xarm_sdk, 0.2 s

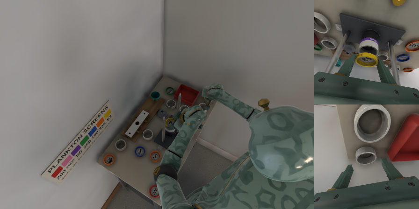R 533 -377 50, 36 -39 -85, 74 67 1, 75. L 489 -47 115, 49 22 -84, -41 91 0, 57. Base. Camera 116 291 1051, 46 -30 -83, -57 -82 -1
right.set_servo_cartesian([533.2, -376.6, 50.3, 179.5, 31.9, 131.6])
right.set_gripper_position(578)
left.set_servo_cartesian([489.0, -47.1, 115.2, 180.0, 32.5, -155.8])
left.set_gripper_position(439)
base.move(0.0, 0.0, 0.0)

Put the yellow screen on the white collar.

right.set_servo_cartesian([534.4, -376.2, 35.7, 179.5, 31.9, 131.7])
left.set_servo_cartesian([488.8, -46.4, 103.7, 179.9, 32.5, -155.8])
left.set_gripper_position(401)
base.move(0.0, 0.1, 0.0)
